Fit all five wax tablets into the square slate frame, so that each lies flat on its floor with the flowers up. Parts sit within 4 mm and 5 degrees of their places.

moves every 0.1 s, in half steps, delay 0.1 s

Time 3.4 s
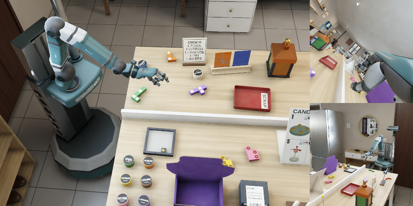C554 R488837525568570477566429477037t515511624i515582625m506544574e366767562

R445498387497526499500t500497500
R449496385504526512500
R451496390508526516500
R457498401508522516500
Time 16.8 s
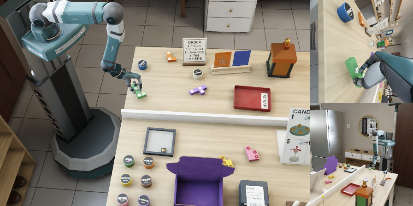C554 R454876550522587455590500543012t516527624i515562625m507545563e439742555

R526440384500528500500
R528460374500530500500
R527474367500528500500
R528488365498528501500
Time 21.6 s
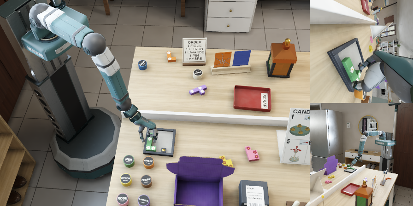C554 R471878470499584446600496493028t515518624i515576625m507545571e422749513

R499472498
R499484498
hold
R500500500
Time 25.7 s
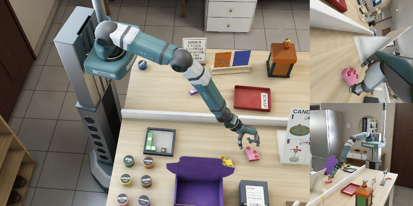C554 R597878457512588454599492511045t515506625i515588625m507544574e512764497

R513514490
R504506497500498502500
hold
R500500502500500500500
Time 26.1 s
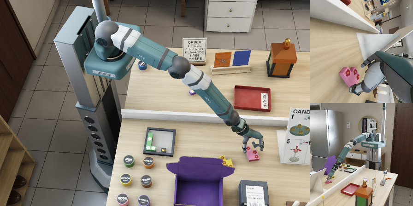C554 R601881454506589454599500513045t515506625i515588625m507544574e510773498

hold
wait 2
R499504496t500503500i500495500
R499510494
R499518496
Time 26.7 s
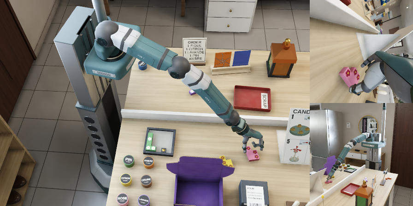C554 R601881454506589454599500513045t515506625i515587625m507544574e510774498

R500520498t500502500i500495500
R498520500t500502500i500495500
R500514500t500502500i500495500
Rt500502500i500495500
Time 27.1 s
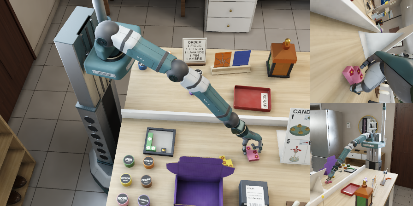C554 R601885453506589454599500513038t515509625i515580625m507544574e508779498

Rt500503500i500495500
Rt500503500i500495500
Rt500503500i500494500
Ri501497500
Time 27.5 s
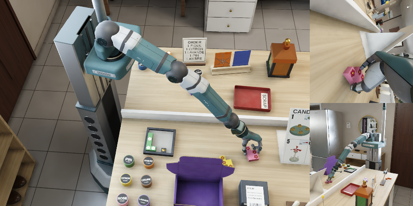C554 R601886453506588454599500513033t515511625i515575626m507544574e508781498

Rt501508499i501492498m500500498
Rt501513498i502488497m500500497
R498500498502502500500t501514498i501488497m500500497
R494500499512512500500t501515499i501487498m500500497
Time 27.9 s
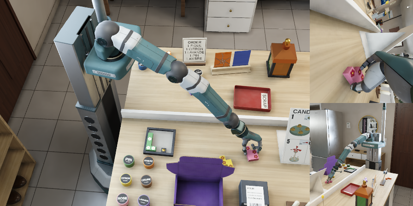C554 R601886453506589454599500512032t515512624i515573625m507544571e508781498

R488500498525524502500m500500497
R482498499535538501500m500500497
R477498497542548498500t501513498i502485497m500500497
R475500498543554493500
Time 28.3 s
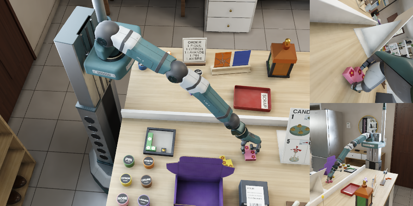C554 R598886454498596471600499493031t514513625i515574625m507544568e508779497

R475500498541556490500m500500497
R473500498540558486500
R473500498538558482500t502513499m500500497
R472502500535558478500
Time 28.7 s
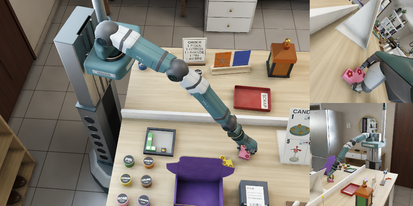C554 R593886454501600500588499453031t514513624i515574625m507544565e508774494

R470502501535558474500
R468502501532556471500t502514499m500501499
R466504503529554467500
R464504505528550461500
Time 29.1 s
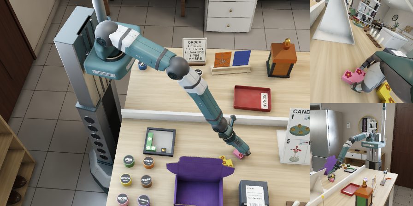C554 R587886455524595519563499422032t515513624i515573625m507544563e508767491

R462506506526546458500
R466506505520538460500
R472506504515528467500
R484504504507514481500
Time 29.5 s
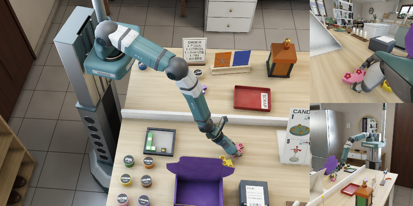C554 R581886456558579522535500406032t515513624i515573625m507545563e507766489

hold
R500500500500500498500
R502500500
Rt501510499i501490498
Rt500504500i500496500
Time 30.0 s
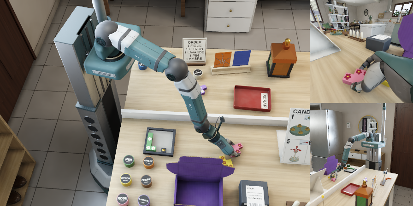C554 R580886457561577521533500406032t515512624i515573625m507545563e507767489

R500498500t500499500i500501500
Rt500497500i500503500
R500496500t500495500i500505500
R500486500t500484499i500520499m500499505
R502476500498498502500t500482500i500524500m500498507
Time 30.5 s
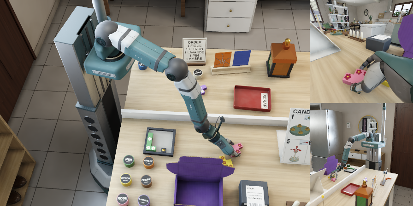C554 R580886457561577521533500406037t515509624i515577625m507545563e507767489

R502480502491490507500t500488500i500518500m500498508
R504488501480480515500m500500506
R505492503465466522500m499501504
R505490505455458525500
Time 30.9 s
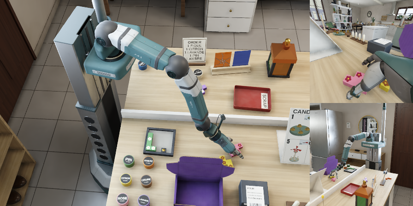C554 R581882457553583519542493410064t515493624i515600626m507543572e508761489

R505492507449454526500m500500502
R505492507447452524500
R504494510447452522500
R504496512445452523500
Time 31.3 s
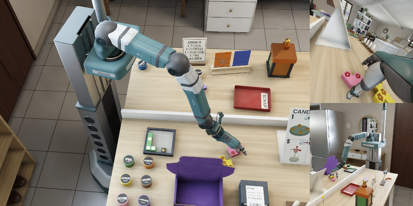C554 R581881457534594500572475435063t515493624i515600626m506543574e509759490

R504496514445452523500
R504498514445452525500
R502498512445454525500
R502500512445454527500
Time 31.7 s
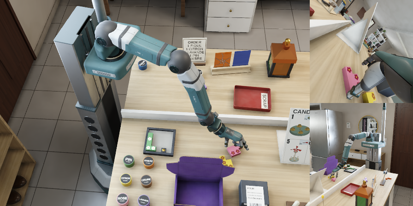C554 R581881458523594476590470469063t515493624i515600626m506543574e510758492

R502502512445454527500
R500504512447454524500
R498506512451458522500
R498504510454464517500
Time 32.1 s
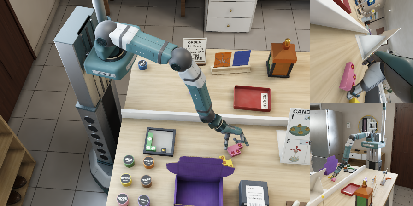C554 R581881460520581445598486515063t515493624i515600626m506543574e512758496

R499506506463472512500
R499506504473480508500
R498504502484490504500
R498502502494496501500
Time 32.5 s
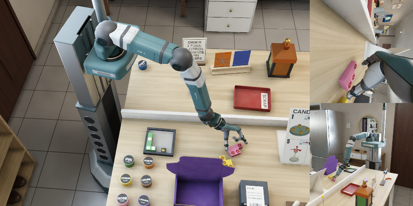C554 R581881461525569432594499534063t515493624i515600626m506543574e512760497

R500500500
hold
hold
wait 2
R498510502t500504500i500498500
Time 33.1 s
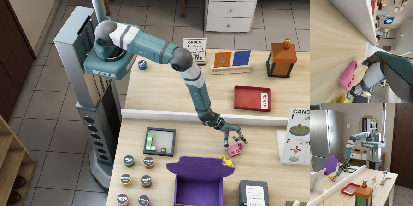C554 R581881461526567431594500535063t515493624i515600626m506543574e512760497

R498522502
R498528502t500504500i500497500
R500522500t500504500i500497500
R500512500t500504500i500497500
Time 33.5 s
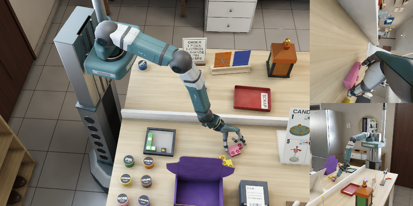C554 R581885461526567431594500535057t515498625i515596626m506543574e512764497

Rt500504500i500497500
Rt500503500i500497500
Rt500504500i500497500
hold
Rt500502500
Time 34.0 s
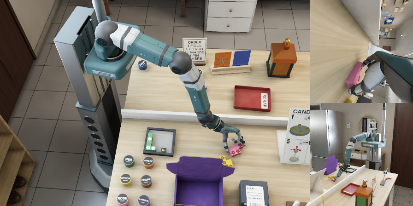C554 R581886461526567431594500535050t515503625i515593626m506543574e512766497

Rt500507501i500493501m500500497
R500500500504502501500t500512500i500488501
R502500498517510505500m500500497
R503498495532518509500t501512500i501488500m500500497
R505496493546532511500m500500497
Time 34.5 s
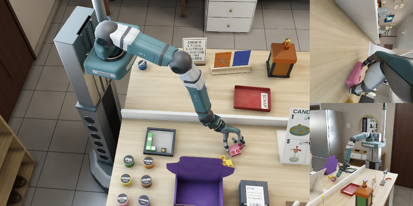C554 R581886461522573435595500531048t514504625i515591626m507543571e512765497

R507494491554542512500t502512500m500500497
R505496491556550508500m500500497
R505496491551552502500
R503498493542548500500m500500497
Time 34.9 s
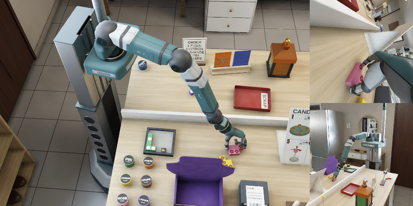C554 R581886460499594467600499496048t514504625i515591626m507543567e511760495

R501498496530536497500
R500500500504506499500m500500497
R499500504480476501500
R497502507466460503500
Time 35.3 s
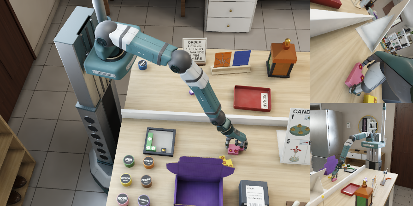C554 R581886460498596473599500489048t515504625i515591626m507543564e511760494

R493498507464460502500m500501499
R473486510476476500500
R448472516
R415468523498502500500
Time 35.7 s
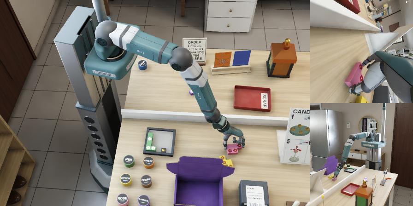C554 R578884461504590457600500508049t516504625i515591626m507544563e512758495

R387472530500504500500
R370476534500506500500
R364480535500506502500
R364484535500508502500
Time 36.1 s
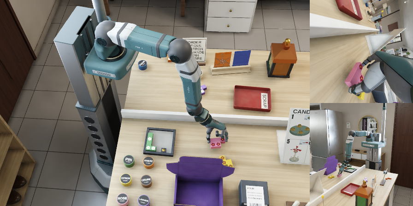C554 R554878468503590457600499505049t516504625i515591626m507544563e511744493

R363488533500508502500
R361492534500510502500
R361494534500510500500
R361498534500512500500
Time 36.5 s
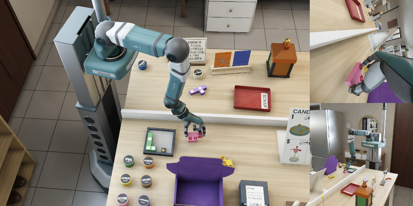C554 R526876476500590457600500500049t516504625i515591626m507544563e508739490

R365502533500514502500
R381508528500514502500
R404512523500512500500
R434516516500508500500
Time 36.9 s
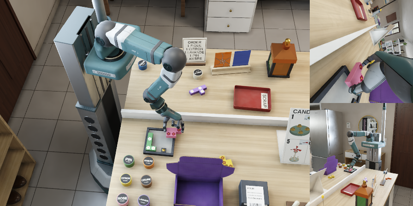C554 R501876483496590457600500491049t516504625i515591626m507544563e505746483

R457520509500506502500
R478514503
hold
hold
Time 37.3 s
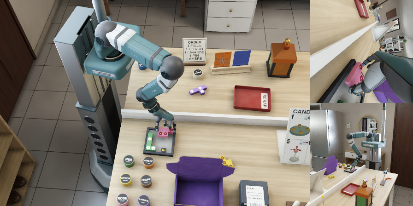C554 R493879485494590457599500487049t516504625i515591626m507544563e503754480

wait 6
R498500498
R495502497500500502500
R493504497
R497502496500500502500
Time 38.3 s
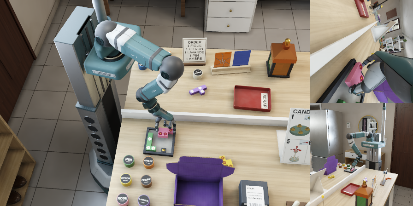C554 R492880484493590457599501487049t516504625i515591626m507544563e502754479

R500504498
R500508500
R498510500
R500512500
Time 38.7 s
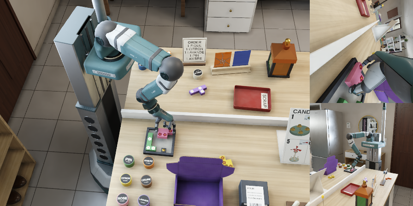C554 R492881484493590457599502487049t516504625i515591626m507544563e502755479

R500510500
R502508502502500500500
R505504503
hold
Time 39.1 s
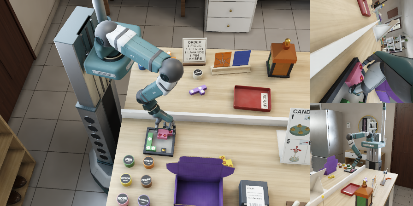C554 R492883484493590458599502487049t516504625i515591626m507544563e502757479

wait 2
Rt499508500i500491501
R500498500t500502500i500497500
Rt500499500i500501500
R500496500t500497500i500503500
R500494500t500494500i500505500m500500501
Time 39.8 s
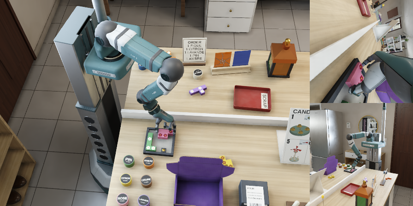C554 R493883484493591458599502487051t516503624i515593625m507544563e502756480

R500490500t500491500i500508500m500499505
R500484500t500493500i500505500m500498507
R500476502m500499507
R506462513503494504500m500500506
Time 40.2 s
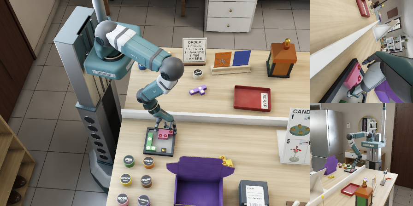C554 R493880484493591458599502487063t515494624i515601625m507543569e503753480

R514448528502484510500m500501504
R526440553502468516500m500501503
R534440576501456520500
R536448592499446522500
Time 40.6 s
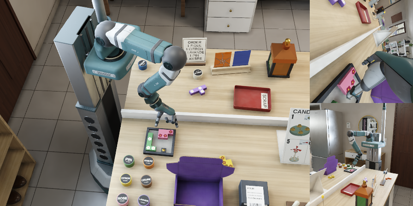C554 R496870492492591458600509503064t515493624i515600625m507544574e508737491

R533456598498442525500
R529464599495438523500
R525470599493436521500
R521478600491434520500
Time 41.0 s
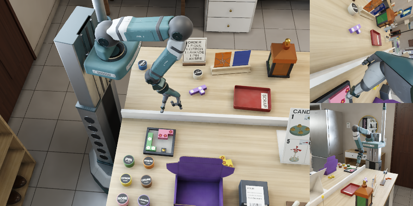C554 R503861511496588453587526542064t515493624i515600625m507544574e513722516

R517482599489434518500
R515486599488432516500
R512488601488432512500
R508490604489434508500
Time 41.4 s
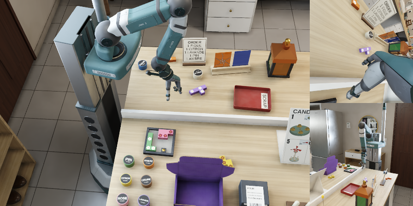C554 R507857530510584447554540574064t515493624i515600625m507544574e511714539

R505492609490436504500
R502496617494440499500
R499500626497446496500
R494506632505458493500
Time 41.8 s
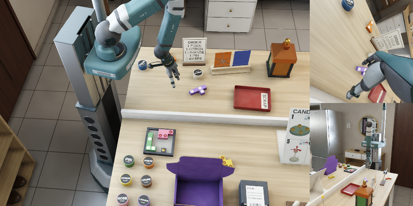C554 R509855552532581451517546587064t515493624i515600625m507544574e504711561

R493512639511470490500
R489518639519480489500
R485524640524486488500
R479530637530490487500
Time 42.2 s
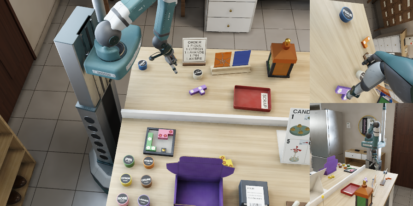C554 R508858580546582466501538593064t515493624i515600625m507544574e495716580

R476538633534492487500
R473548628535492489500
R472556620535490489500
R472562606531490491500
